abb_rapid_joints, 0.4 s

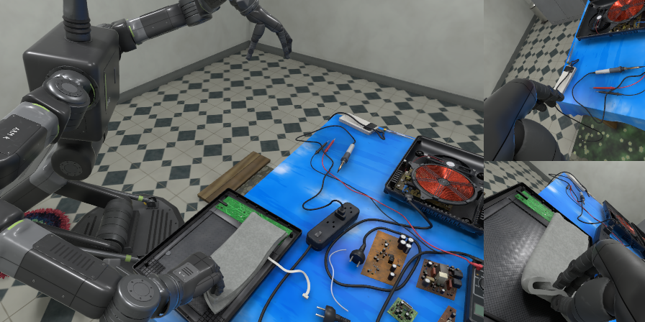R joints 66 101 -83 81 163 -57 -100, 381 -555 44, 19 19 -96, 68 68 27, 2, tips 15 38 125, 21 55 127, 4 54 127, -12 47 122, -28 49 109. L joints 117 11 -71 78 65 -98 61, 600 -3 327, 0 0 -100, -100 0 0, 96, tips 15 12 123, 21 -106 124, 4 -106 125, -13 -107 122, -28 -104 102. Torso joints 146. Camera 428 -914 667, 8 77 -63, 99 -10 0
T_ROB_R: MoveAbsJ [66.4,100.9,-82.9,80.6,163.4,-57.3,-100.5], vmax, fine, tool0;
T_ROB_R: g_MoveTo 2.1;
T_ROB_R: Set_thumb [15.2,37.6,125.1];
T_ROB_R: Set_index [21.4,55.2,126.5];
T_ROB_R: Set_middle [4.4,54.3,127.2];
T_ROB_R: Set_ring [-12.4,47.5,122.1];
T_ROB_R: Set_little [-27.6,49.0,109.3];
T_ROB_L: MoveAbsJ [116.8,11.2,-70.9,77.9,64.9,-98.4,61.1], vmax, fine, tool0;
T_ROB_L: g_MoveTo 96.0;
T_ROB_L: Set_thumb [15.1,12.0,123.1];
T_ROB_L: Set_index [21.1,-105.7,124.2];
T_ROB_L: Set_middle [4.0,-106.2,125.3];
T_ROB_L: Set_ring [-12.5,-106.9,121.5];
T_ROB_L: Set_little [-28.1,-104.4,102.2];
Set_torso [146.4];

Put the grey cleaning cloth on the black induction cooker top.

T_ROB_R: MoveAbsJ [66.1,101.4,-82.3,81.2,161.9,-56.7,-99.9], vmax, fine, tool0;
T_ROB_R: g_MoveTo 17.4;
T_ROB_R: Set_thumb [15.2,29.2,124.1];
T_ROB_R: Set_index [21.0,66.6,126.2];
T_ROB_R: Set_middle [4.2,65.7,125.4];
T_ROB_R: Set_ring [-12.5,64.4,122.1];
T_ROB_R: Set_little [-28.1,66.6,109.8];
